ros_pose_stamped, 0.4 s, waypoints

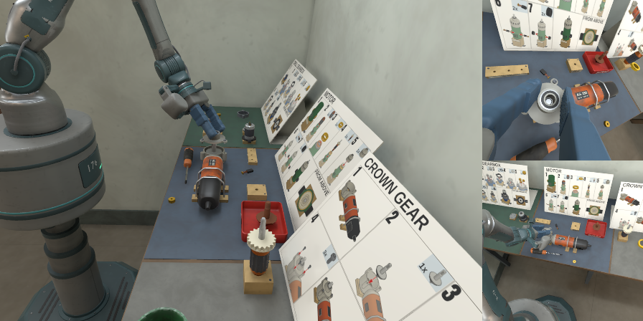R 547 20 134, 56 -43 -70, -51 -85 12, 37. Base. Camera 586 -845 513, 6 87 -48, 100 -4 4
pose: {position: {x: 0.5470, y: 0.0197, z: 0.1344}, orientation: {x: 0.896, y: -0.223, z: 0.352, w: 0.155}}
gripper: {position: 0.0374}
base: {forward: 0.0000, left: 0.0000, turn_left: 0.000}

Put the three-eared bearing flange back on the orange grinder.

pose: {position: {x: 0.5471, y: 0.0198, z: 0.1086}, orientation: {x: 0.895, y: -0.227, z: 0.352, w: 0.156}}
gripper: {position: 0.0276}
base: {forward: 0.0001, left: -0.0002, turn_left: 0.000}
